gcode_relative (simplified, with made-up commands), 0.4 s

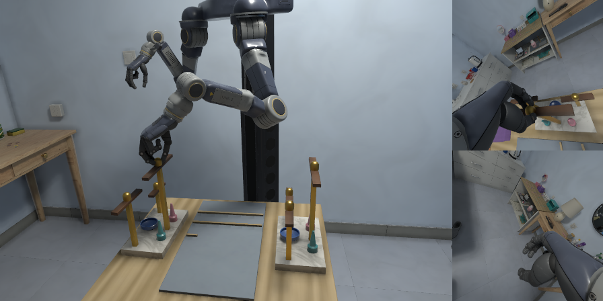R 332 -329 393, 0 0 -100, 100 0 0, 30, tips 15 24 125, 24 70 126, 7 69 125, -10 40 66, -21 39 59. L 507 316 263, 0 0 -100, -94 34 0, 14, tips 18 -33 124, 24 -61 125, 5 -62 125, -10 -41 57, -21 -41 52. Base. Camera 803 1185 605, -49 -80 -34, -84 54 -5

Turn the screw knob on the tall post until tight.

T2 G91 G1 X-0.1 Y-0.1 Z-0.5 A0.4 B0.3 C-0.4 S14.1
T2 M100 (thumb) 1.6 24.1 9.0
T2 M100 (index) 2.4 -14.3 4.0
T2 M100 (middle) 0.4 -12.1 4.3
T2 M100 (ring) 1.4 1.3 0.2
T2 M100 (little) -0.4 -0.2 1.1
